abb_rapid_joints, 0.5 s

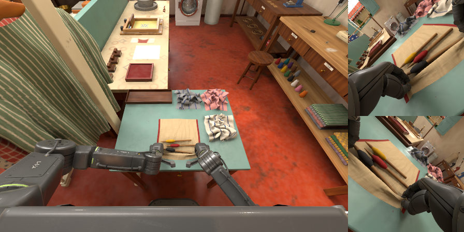R joints -12 19 -31 113 -13 -62 40, 373 -121 811, 0 0 -100, 100 0 0, 0, tips 13 39 101, 19 47 104, 4 47 104, -8 35 47, -18 35 43. L joints 45 33 -103 109 1 -75 101, 373 68 811, -1 -1 -100, -100 0 1, 0, tips 14 -39 101, 19 -49 104, 7 -46 103, -9 -35 47, -18 -35 43. Torso joints 840. Base. Head 0 54. Camera 124 0 1500, 58 0 -81, 0 -100 0
T_ROB_R: MoveAbsJ [-12.0,19.2,-30.7,112.5,-12.6,-62.4,40.0], vmax, fine, tool0;
T_ROB_R: g_MoveTo 0.0;
T_ROB_R: Set_thumb [13.0,38.9,101.4];
T_ROB_R: Set_index [19.2,47.1,104.4];
T_ROB_R: Set_middle [4.2,46.9,103.6];
T_ROB_R: Set_ring [-8.1,35.2,47.4];
T_ROB_R: Set_little [-18.1,34.9,43.1];
T_ROB_L: MoveAbsJ [44.8,32.6,-103.4,109.0,0.9,-75.2,101.3], vmax, fine, tool0;
T_ROB_L: g_MoveTo 0.0;
T_ROB_L: Set_thumb [13.9,-39.3,101.0];
T_ROB_L: Set_index [18.9,-48.8,104.1];
T_ROB_L: Set_middle [6.5,-46.3,103.3];
T_ROB_L: Set_ring [-8.8,-35.4,47.4];
T_ROB_L: Set_little [-18.0,-35.0,43.2];
Set_torso [839.7];
Set_base [0.0,0.0,0.0];
Set_head [0.0,54.5];

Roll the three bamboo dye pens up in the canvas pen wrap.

T_ROB_R: MoveAbsJ [-11.9,19.4,-30.6,113.2,-12.2,-63.5,39.6], vmax, fine, tool0;
T_ROB_R: Set_thumb [16.0,58.8,90.5];
T_ROB_R: Set_index [17.2,33.8,98.6];
T_ROB_R: Set_middle [4.3,35.8,98.6];
T_ROB_R: Set_ring [-8.7,35.7,46.9];
T_ROB_R: Set_little [-17.9,34.4,42.8];
T_ROB_L: MoveAbsJ [45.1,32.5,-103.2,109.8,1.5,-76.3,100.7], vmax, fine, tool0;
T_ROB_L: Set_thumb [16.4,-58.1,91.1];
T_ROB_L: Set_index [17.5,-36.4,99.2];
T_ROB_L: Set_middle [4.0,-35.2,98.1];
T_ROB_L: Set_ring [-8.8,-35.9,46.8];
T_ROB_L: Set_little [-17.7,-35.1,43.2];
Set_base [-0.1,0.0,0.0];
Set_head [0.1,54.4];
